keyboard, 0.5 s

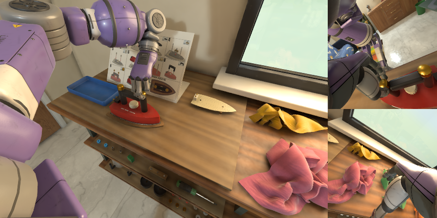R 382 240 49, 0 100 0, 65 0 76, 96, tips 15 -12 123, 21 106 124, 4 106 125, -13 107 122. L -77 312 420, 1 100 0, 25 0 97, 17, tips 14 -30 124, 24 -62 125, 5 -62 125, -10 -40 60. Base. Head 41 43. Camera 458, 0 68 73, 100 0 0

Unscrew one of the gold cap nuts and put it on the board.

L> f1 q38 x15 middle 0 1 0 ring 0 -2 -3
